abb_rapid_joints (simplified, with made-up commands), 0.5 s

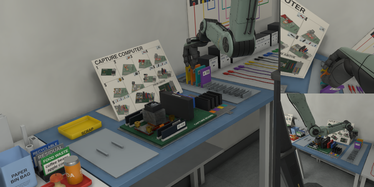R joints 32 11 85 13 -53 -15, 625 -274 944, 15 -1 -99, 93 -35 15, 17, tips 19 38 148, 31 74 150, 8 74 150, -13 49 80. Torso joints 828. Base. Camera -603 1010 1493, 74 -57 -36, -64 -76 -11
MoveAbsJ [32.4,11.5,84.8,13.0,-52.5,-15.1], v10, fine, tool0;
g_MoveTo 16.5;
Set_thumb [19.3,38.2,148.4];
Set_index [31.2,73.8,150.2];
Set_middle [8.0,73.9,149.8];
Set_ring [-13.2,48.5,79.5];
Set_torso [828.3];
Set_base [0.0,0.0,0.0];

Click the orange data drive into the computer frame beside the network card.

MoveAbsJ [40.3,27.3,61.0,33.7,-54.1,-49.8], v200, fine, tool0;
g_MoveTo 16.3;
Set_thumb [19.3,37.9,148.5];
Set_index [31.0,74.5,150.0];
Set_middle [7.9,74.1,149.6];
Set_ring [-13.2,48.7,79.3];
Set_base [-0.2,0.0,0.0];
